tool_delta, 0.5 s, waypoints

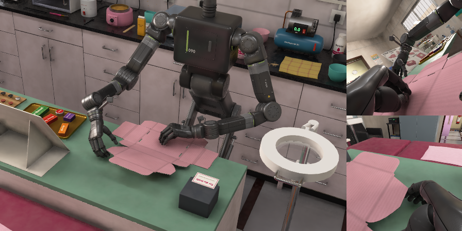R -207 1176 1538, 59 78 -19, -31 1 -95, 74, tips 15 2 125, 21 92 125, 4 92 126, -12 92 121, -28 94 108. L 14 1194 1635, -71 70 -7, 70 71 7, 0, tips 15 -50 122, 22 -56 127, 4 -52 126, -12 -50 121, -28 -52 109. Camera 2005, 3 54 84, 100 -5 0

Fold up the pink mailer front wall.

R565447441505507494499t500500500i501500500r500500500l500499500 L500502502499500500500t501500500i498508497m500503499r500500500l500503500
